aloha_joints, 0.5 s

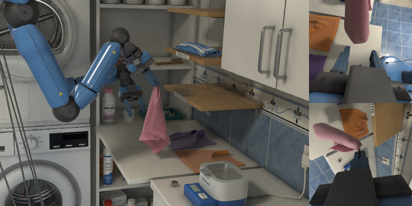R joints -7 17 131 -6 -108 -85, 561 -181 348, 64 -3 -77, 77 -3 64, 3. L joints -7 17 90 49 -92 -76, 548 -12 187, 7 -76 -64, -100 -1 -9, 51. Torso joints 804. Base. Camera -9 -1657 677, 35 90 -25, 94 -35 3
[-0.127, 0.299, 1.569, 0.847, -1.604, -1.328, 0.54, -0.121, 0.293, 2.285, -0.111, -1.891, -1.481, 0.03, 0.804, 0.000, 0.000, 0.000]

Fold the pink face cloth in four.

[-0.126, 0.297, 1.571, 0.847, -1.605, -1.327, 0.54, -0.120, 0.294, 2.285, -0.110, -1.890, -1.480, 0.06, 0.804, 0.000, 0.000, 0.000]
